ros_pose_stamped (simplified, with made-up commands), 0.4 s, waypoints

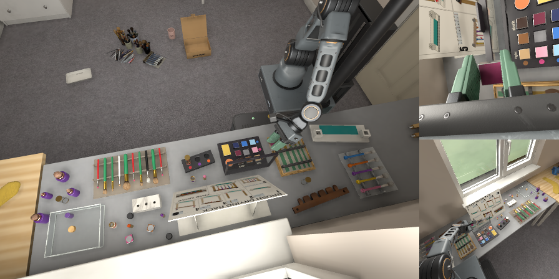R 268 399 1019, 60 27 -75, 9 -96 -28, 29. Base. Camera 578 717 1804, -6 -43 -90, -99 13 1
pose: {position: {x: 0.2684, y: 0.3990, z: 1.0192}, orientation: {x: -0.937, y: 0.002, z: -0.318, w: 0.146}}
gripper: {position: 0.0291}
base: {forward: 0.0000, left: 0.0000, turn_left: 0.000}

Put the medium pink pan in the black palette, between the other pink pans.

pose: {position: {x: 0.2873, y: 0.3450, z: 0.9481}, orientation: {x: -0.952, y: -0.024, z: -0.297, w: 0.075}}
gripper: {position: 0.0267}
base: {forward: -0.0001, left: 0.0000, turn_left: 0.000}
